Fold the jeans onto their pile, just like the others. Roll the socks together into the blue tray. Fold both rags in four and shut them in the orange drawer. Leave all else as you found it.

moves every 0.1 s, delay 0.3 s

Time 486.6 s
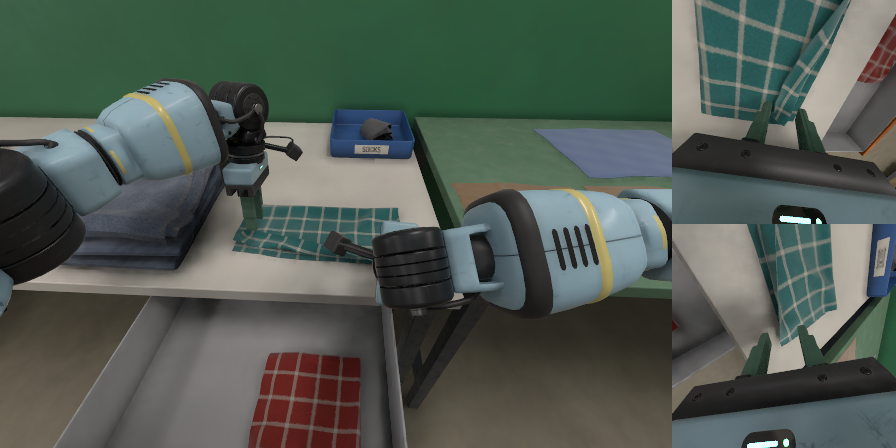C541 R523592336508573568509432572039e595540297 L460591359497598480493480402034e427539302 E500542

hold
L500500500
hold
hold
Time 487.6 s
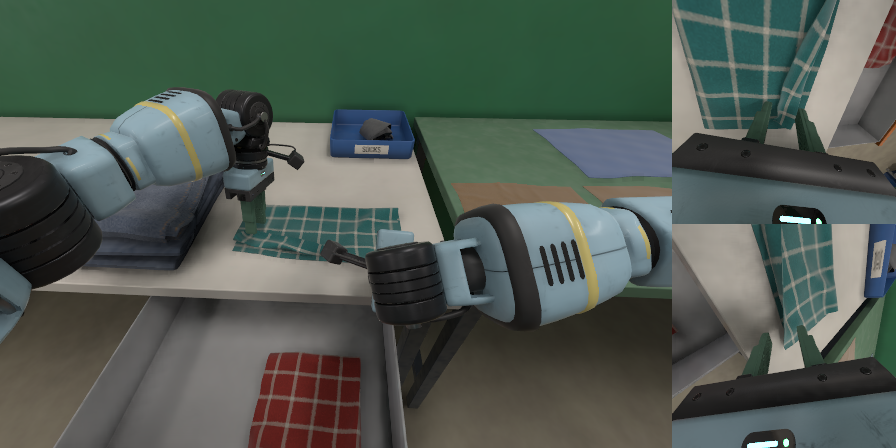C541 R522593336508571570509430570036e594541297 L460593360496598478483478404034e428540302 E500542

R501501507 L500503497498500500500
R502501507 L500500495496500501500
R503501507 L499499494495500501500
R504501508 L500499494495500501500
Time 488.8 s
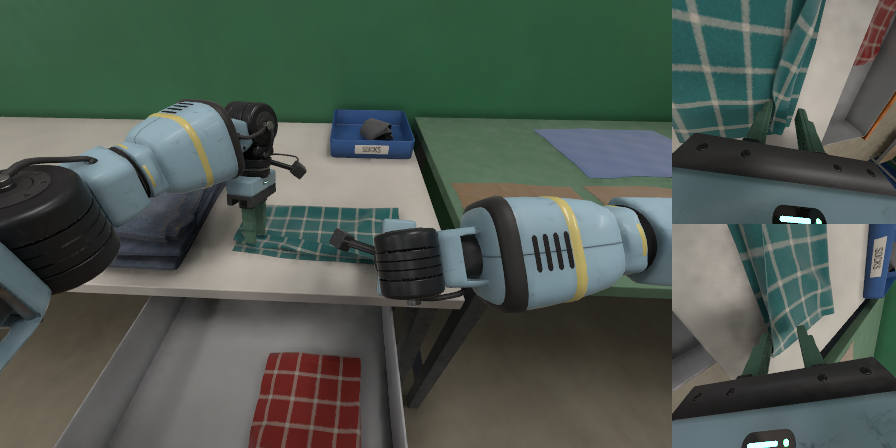C541 R526595344509571570509429570032e597542296 L460596354494594466484466407030e432543303 E500542

R499502497 L501501503
R500502497500500500496 L501501503500500500496
R500503497 L500501503
R500502498500500500496 L500500502500500500496
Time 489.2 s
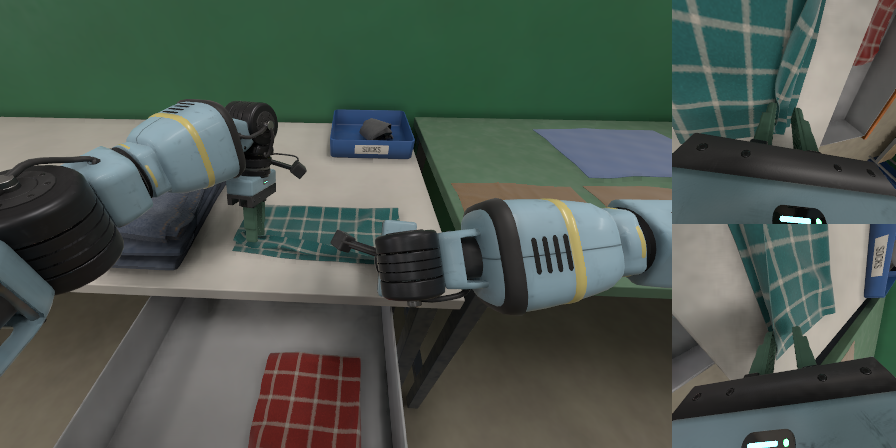C541 R526596343509571570509429570024e597543296 L460596355494594467483466407022e434543303 E500542

R500503497 L501500502
R499502497500500500496 L501500502500500500496
L500501502
R500501499500500500497
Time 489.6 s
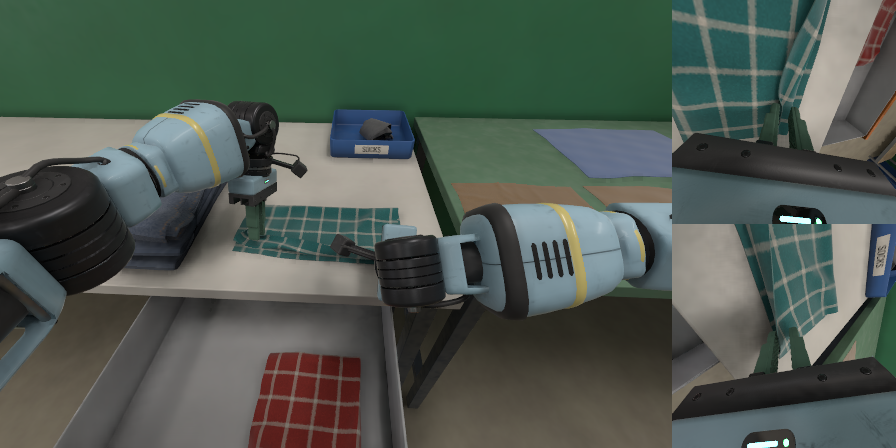C541 R526597343509571570509429570016e597543296 L460596356494594466484466407014e437543303 E500542

L500500500
R500500500500500500497 L500500500500500500497
L500500500500500500505
R500500500500500500497 L500500500500500500497
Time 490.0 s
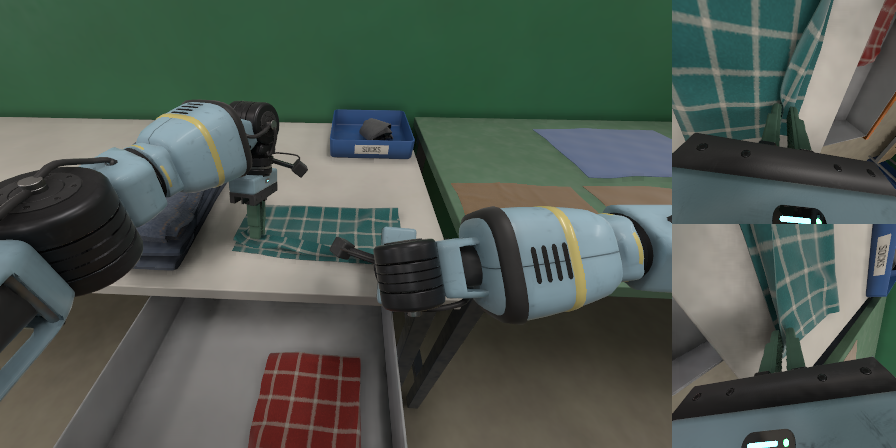C541 R525597342509570570509429570008e596544296 L460597357494594466484466407010e438543303 E500542

hold
hold
R500500500499500500505
hold
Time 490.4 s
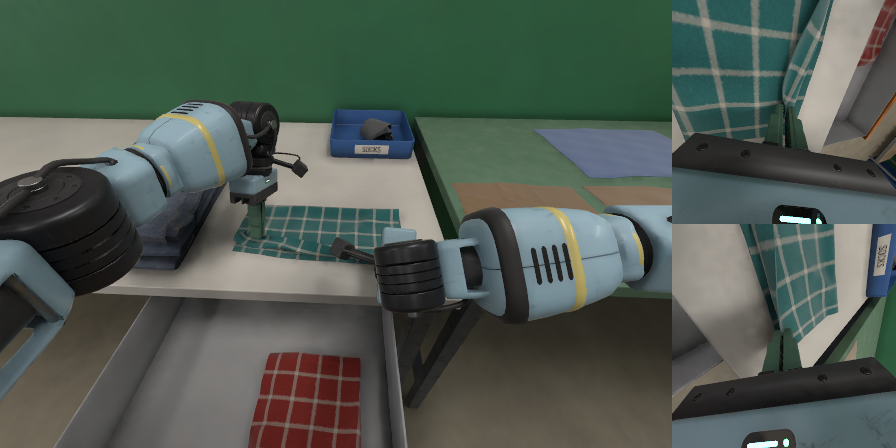C541 R525597342509570570509429570002e596544296 L460597357494594466484466407002e438543303 E500542

hold
L501500500500500500505
hold
L500500500
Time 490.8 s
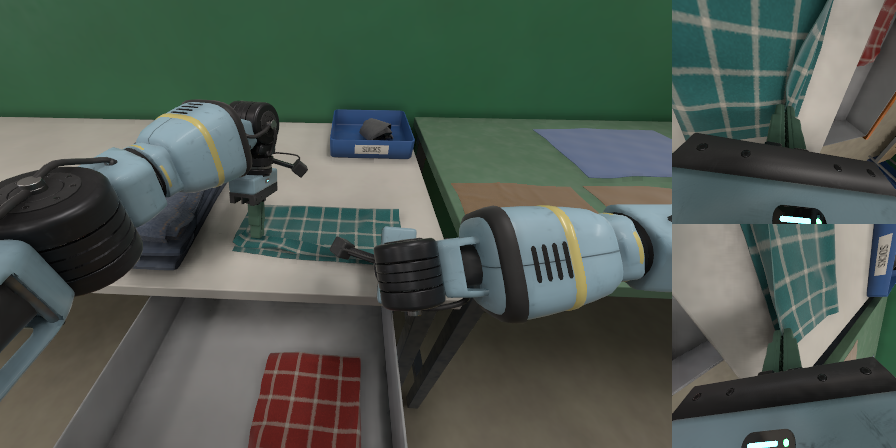C541 R525597342509571570509430570002e596543296 L460597357494594466484466407002e438543303 E500542

hold
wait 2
R501495506 L499496502504499500500
R503490512499500501500 L499491502507498499500
R503486515 L499486502508498498500
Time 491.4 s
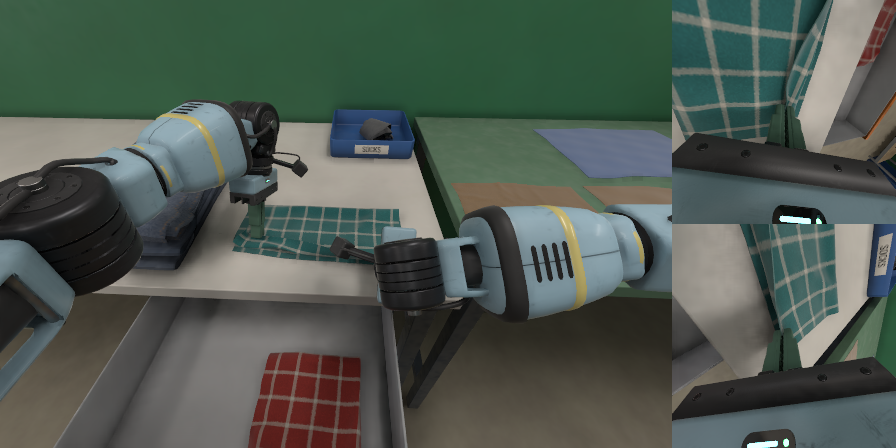C541 R525597342509571570509429570002e596543296 L460596357494594466484466407002e438543303 E500542

R503485515499500501500 L499486502508498498500
R503484516 L500484503509498499500
R504483517498500500500 L500483504509498499500
R503479518497500500500e501485499 L501479508511498498500
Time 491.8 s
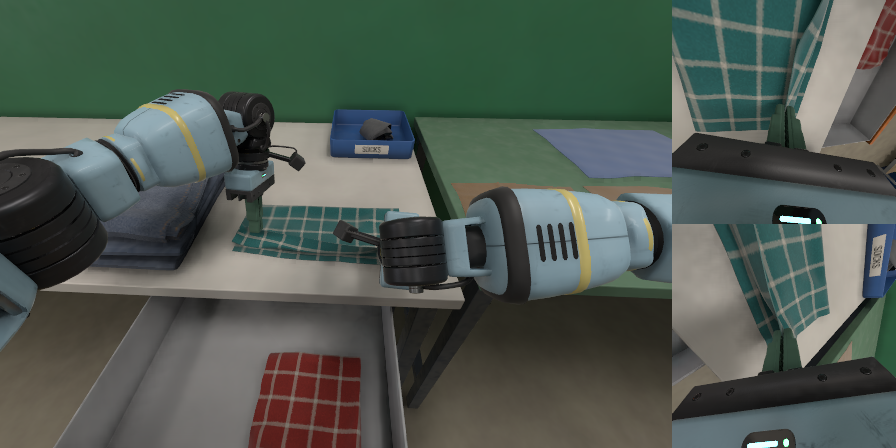C541 R527592347508572569509431571002e598541296 L460591358497597477486477404002e427539302 E500542

R502477519496500501500 L501477513513499498500
R502474520496500501500 L502474518514500498500
R502473520495500501500 L503473522514500498500
R503474521496500501500 L503474524514500498500
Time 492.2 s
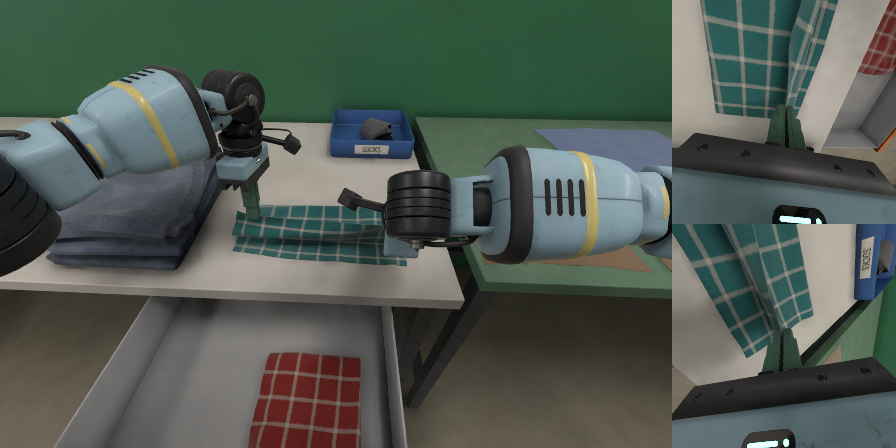C541 R528583355508575566510434574002e598535296 L460583361499600493488493401002e420534300 E500542

R503478522496500500500 L503477525514500498500
R503482522496500500500 L503482524513500499500
R502485522496500501500 L503485522512501499500
R503488522496500501500 L503488522512501499500
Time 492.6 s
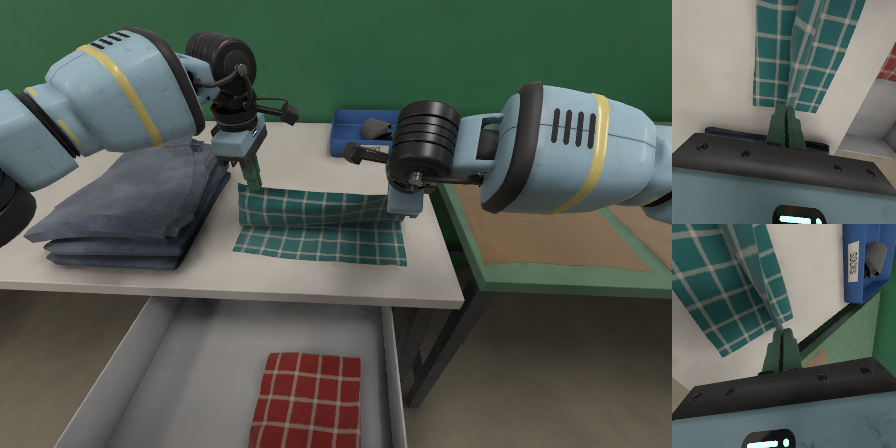C541 R529573364507579560510439579002e595531296 L461572371502599513488514402002e419529300 E500542

R503489522497500500500 L502488523512500498500
R503491521497500500500 L502491522512500498500
R502494521497500501500 L503494521512500499500
R503496520497500501500 L503497520510500499500
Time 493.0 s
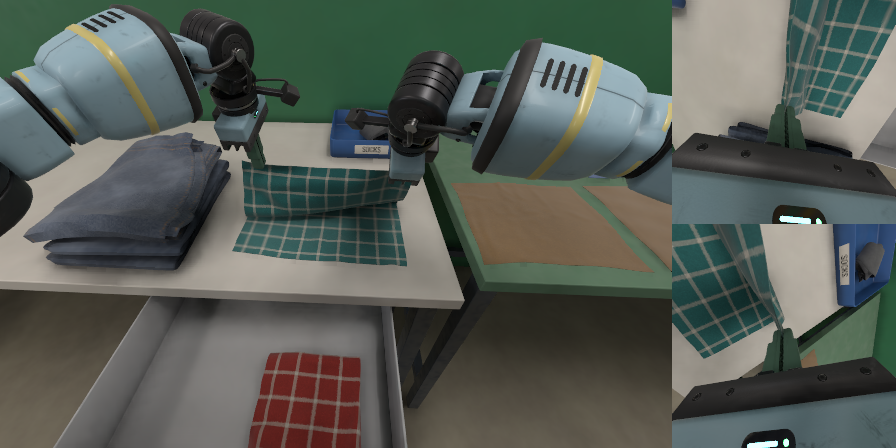C541 R530567373507583555511444582002e590529298 L462566381504595530488531406002e421527300 E500542

R503499519 L503499519507500499500
R502499518499500500500 L502500518506500499500
R502500517 L502500518507500499500
R502500516499500500500 L502499517507500499500
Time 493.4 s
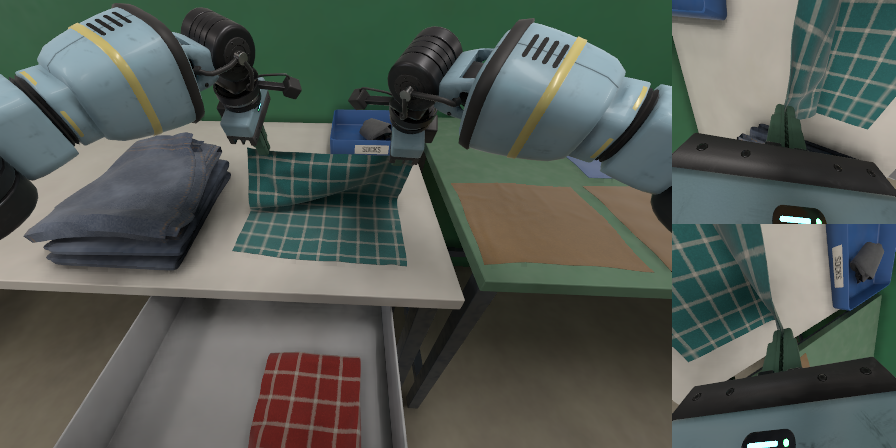C541 R531565382506585552511448585002e583529300 L463564389505590543489544411002e422528300 E500542

R502500515499500500500 L502499515506500499500
R502500509 L502500509504500500500
R501500503 L500500504
hold
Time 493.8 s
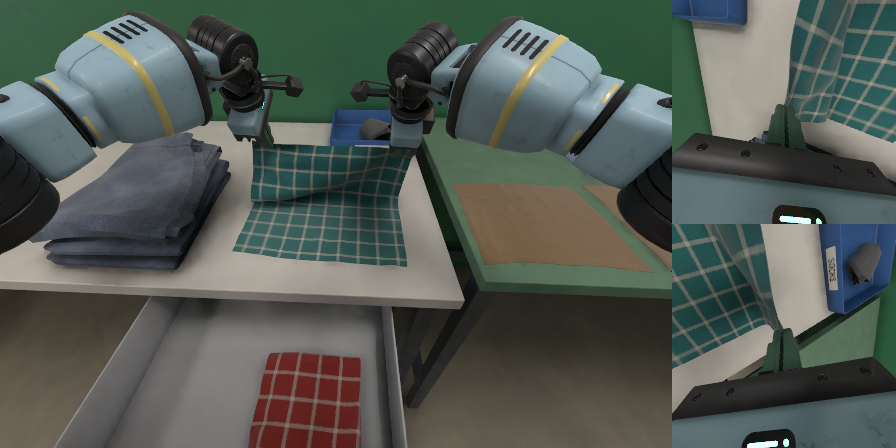C541 R532565389505586550511450586002e577529301 L464564396506586551489552415002e426529301 E500542

hold
R500500500499500500500
hold
hold
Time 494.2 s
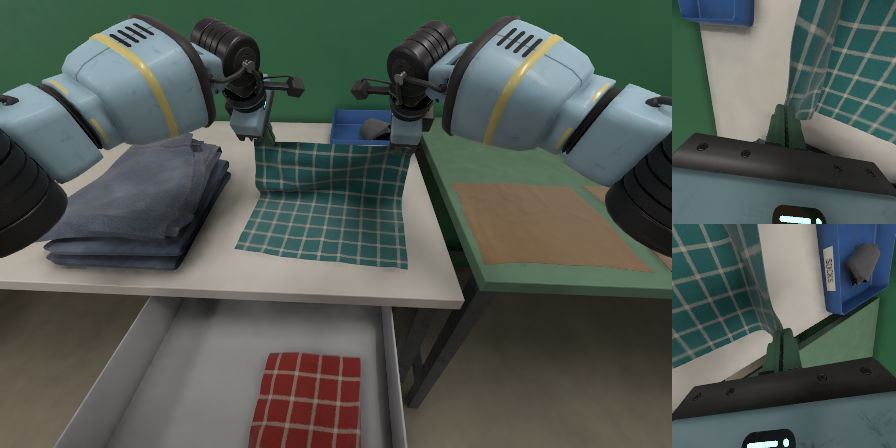C541 R532565389505586550511449586002e576529301 L464564397506585553489553416002e426529301 E500542

hold
hold
hold
R500499498 L500499499
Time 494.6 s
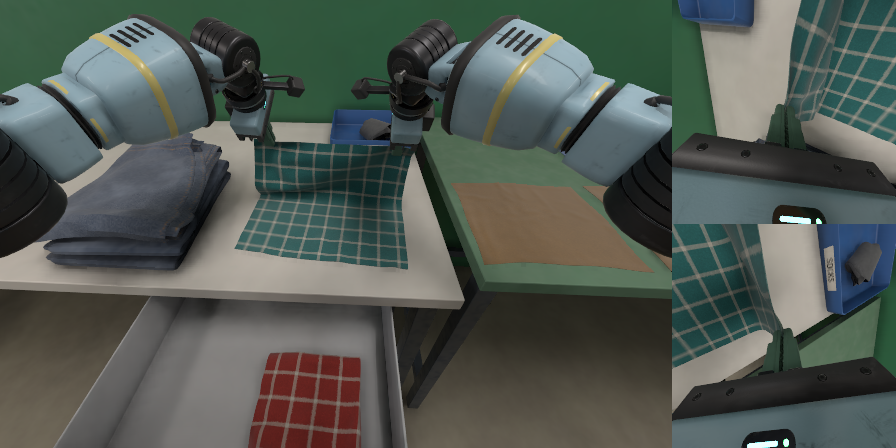C541 R532565389505587550511450586002e576529301 L464564397506585553489553416002e426529301 E500542

R499495491 L499495493
R499490483 L499491486
R498490478 L498491480
R497494475 L498494478
R497500473500500500500 L497499475
R497504470501500500500 L496504471500500500500
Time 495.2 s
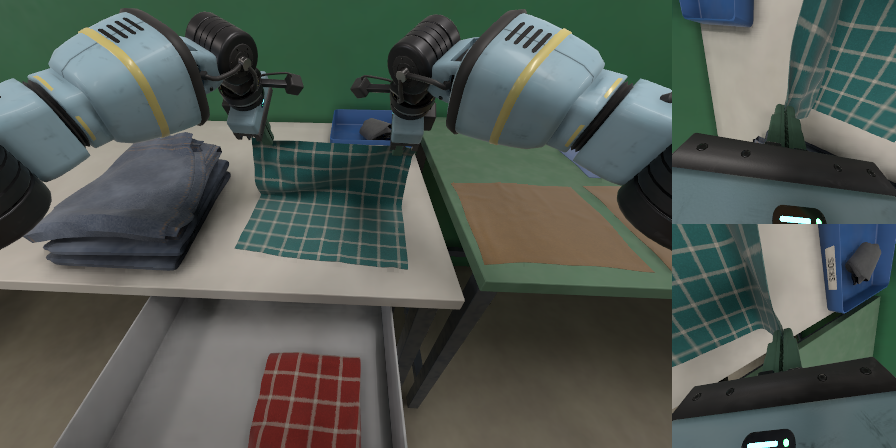C541 R532562384506586550511450586002e581527300 L464562393506585553489553416002e420528299 E500542

R496508469502500500500e520499494 L496509469501500499500
R496510471502500499500e516497494 L496511470
R496512475502500499500e512502496 L496512474501500500500e477502490
R497513479502500500500e510505497 L497513479502500500500e481500491
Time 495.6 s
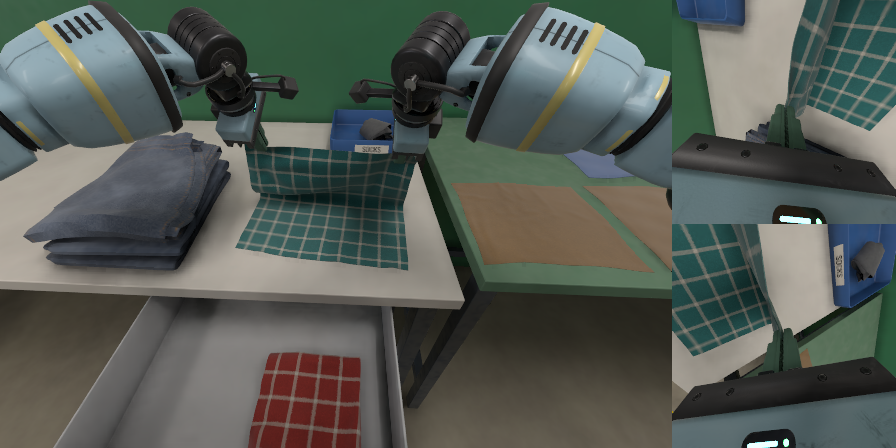C541 R530563372506585552511448585002e590527297 L463562382506584554489554416002e407527295 E500542

R498514483502500500500 L498514483502500499500
R498517485502500500500 L498517484502500500500
R498518485502500500500 L498517485502500500500
R498517485503500499500 L499517486502501499500
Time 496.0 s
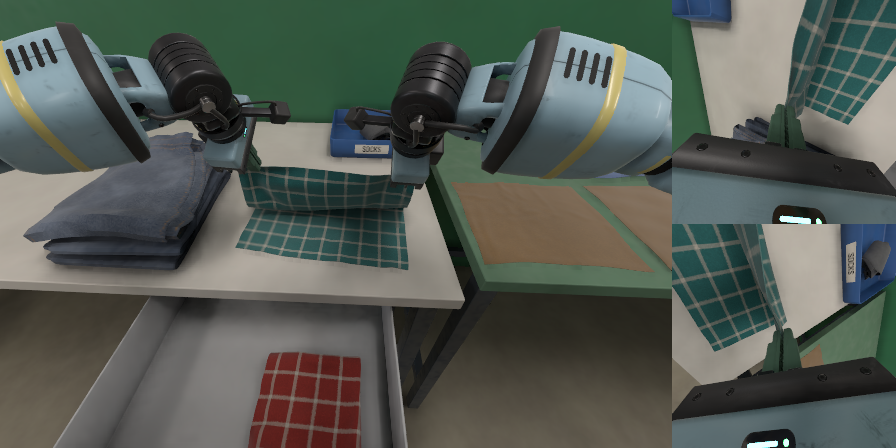C541 R529568362506583555511445583002e595528296 L461567371506583556490556418002e399528291 E500542

R498516486503500499500 L498517486503500499500
R498517486503500500500 L498518486504500500500
R498518486504500500500 L498519486504500500500
R498519486504500499500 L499519487504500499500
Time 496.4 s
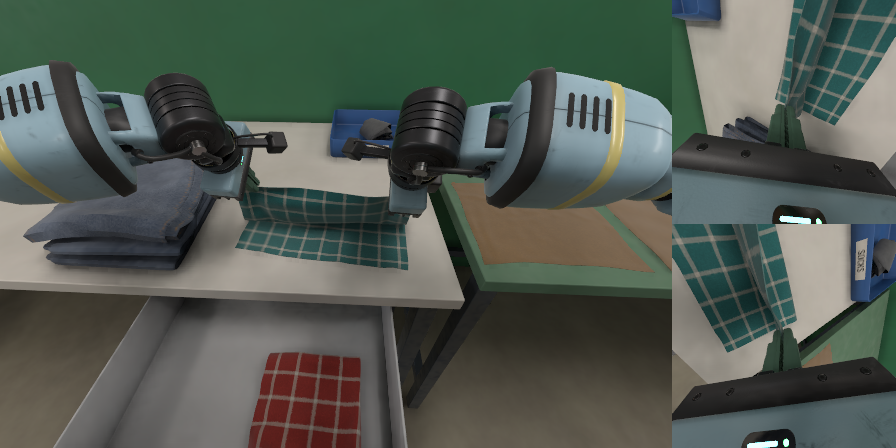C541 R528575356507581559510441580002e597531295 L461574365507581559490559420002e393532289 E500542

R498519487504500499500 L499518487504500499500
R498517489504500500500 L498517488503500500500
R499516490503500500500 L498517489503500500500
R499516490502500499500 L499517491503500500500
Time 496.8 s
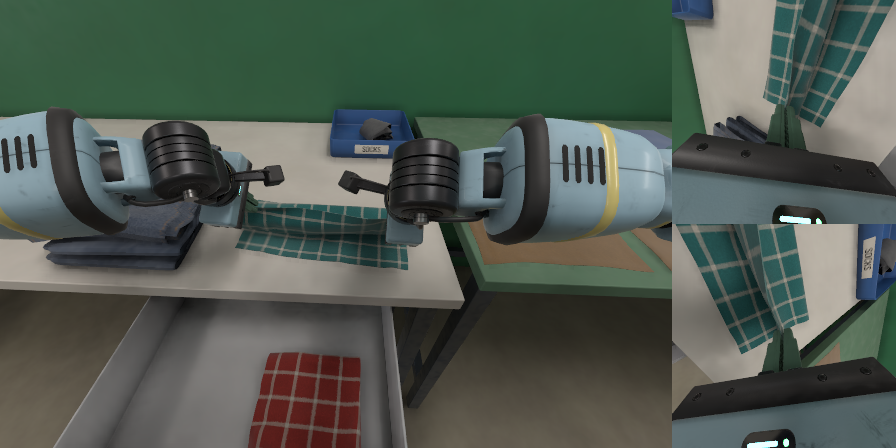C541 R527583350507577563510437577002e598535295 L460582359507577563491564424002e389536287 E500542

R499515491502500499500e498504501 L499515492502500499500
R499514492502500500500 L499513493502500499500
R500508496 L500508495
hold
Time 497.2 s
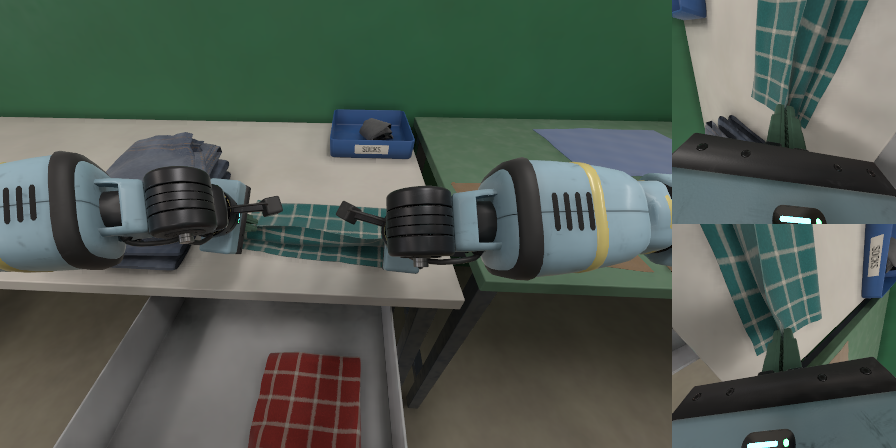C541 R527590346508574566510433574002e598538296 L459590355507574567491567426002e386541285 E500542

hold
hold
hold
hold
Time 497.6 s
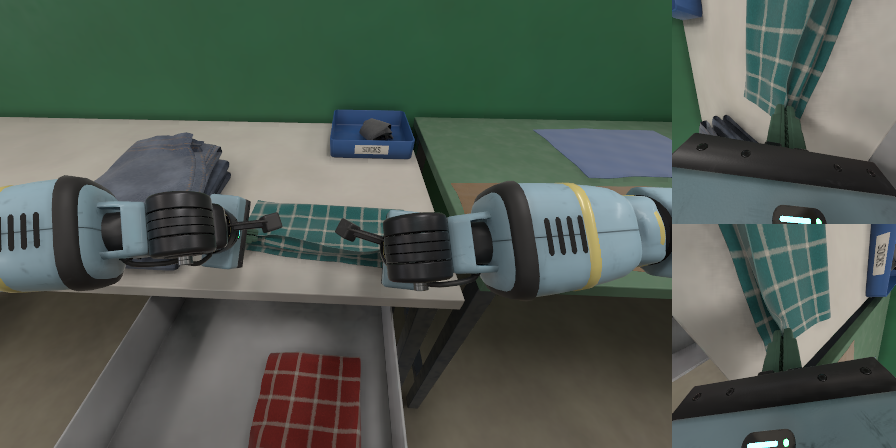C541 R527593344508574567510432573002e598540296 L459593353508573568491568427002e386542284 E500542

hold
hold
hold
hold
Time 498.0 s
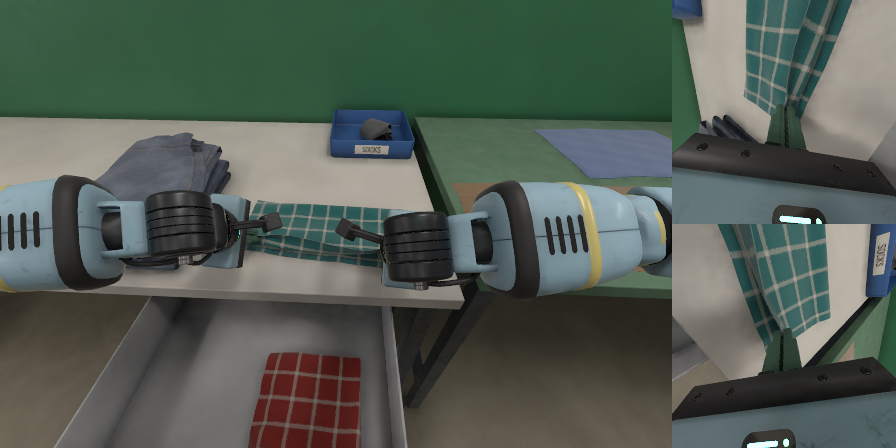C541 R527593345508574567510432573002e598540296 L459593353508573568491568427002e386542284 E500542

R499502496503500499500 L499502494502500500500
R499504493505500499500 L499504489504500500500
R499506492505500499500 L498505487505500500500
R500506494504500500500 L499505489505500499500e494503495
R500506495503500500500 L499505491504500499500
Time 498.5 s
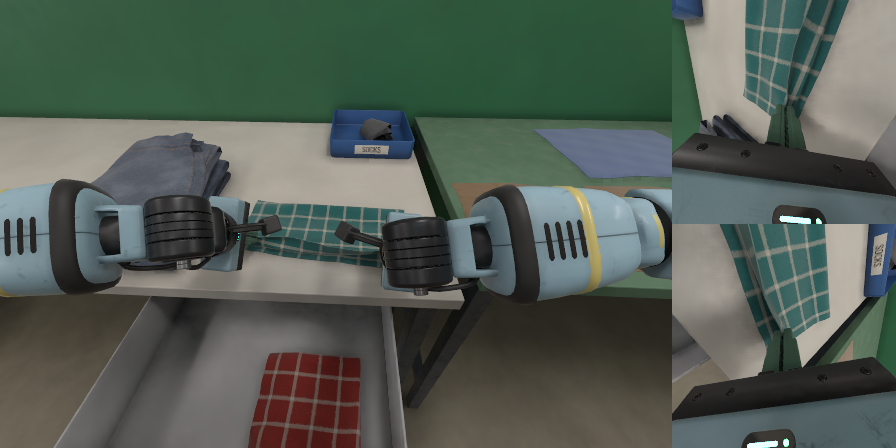C541 R527594343508571570509429570002e598540296 L459593351508571570491570429002e385543283 E500542

R500505496503500499500 L499504492503500500500
R500504496 L499505493502500500500
R500504497502500500500 L500505494502500499500
R500504498503500500500 L500505496502500499500
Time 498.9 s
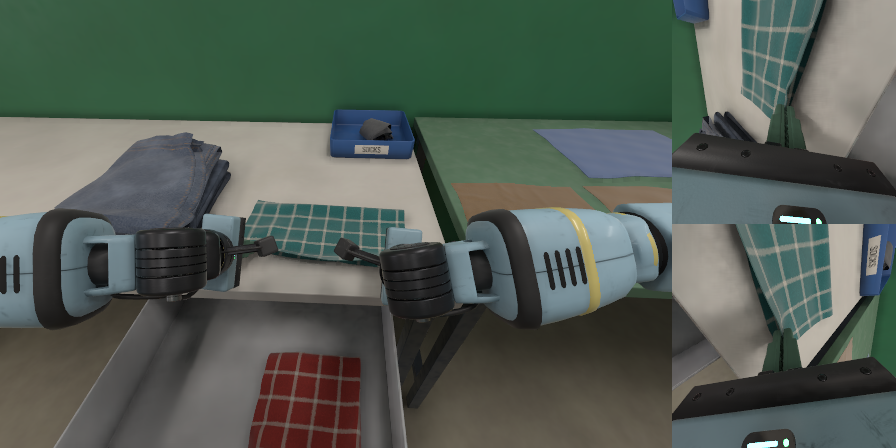C541 R527596341509567574509426566002e597542296 L458595347508567574492574434002e383545282 E500542

R500504498 L499505497502500500500
R500502499501500500500 L499503498
L500501499501500500500
hold
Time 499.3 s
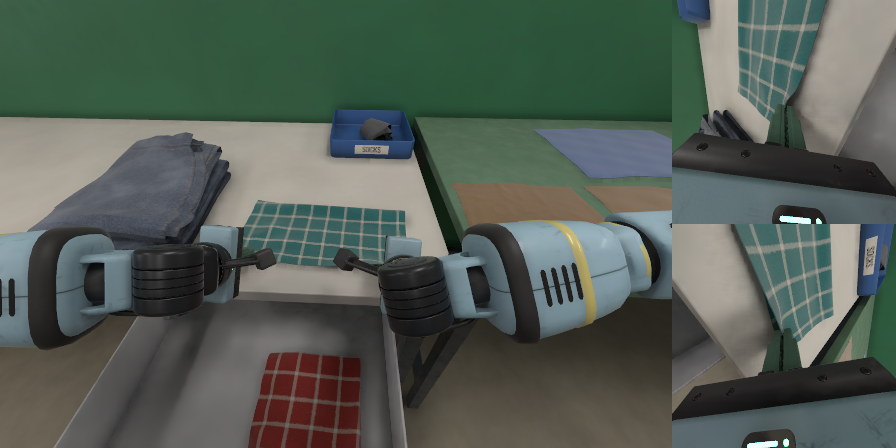C541 R527597340509564576509424564002e597544296 L458597345509565576492576436002e382547281 E500542

hold
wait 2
R500499501500500500514 L500499501500500500515
R500498502 L500498502500500500514
R500500501 L500497503
